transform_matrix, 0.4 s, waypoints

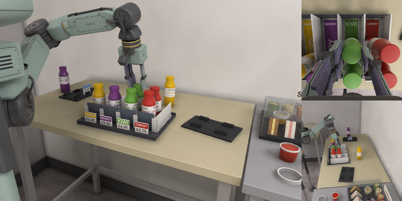R 604 -185 1000, 26 1 -97, 4 -100 0, 34. Base. Camera -127 -595 1241, 85 41 -34, 44 -90 1
matrix: 0.964 0.038 0.262 0.604 0.037 -0.999 0.010 -0.185 0.262 0.000 -0.965 1.000; gripper: 0.034
base: 0.000 0.000 0.000

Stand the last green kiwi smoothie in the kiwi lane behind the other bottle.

matrix: 0.965 0.038 0.260 0.605 0.037 -0.999 0.010 -0.185 0.260 0.000 -0.966 0.998; gripper: 0.047
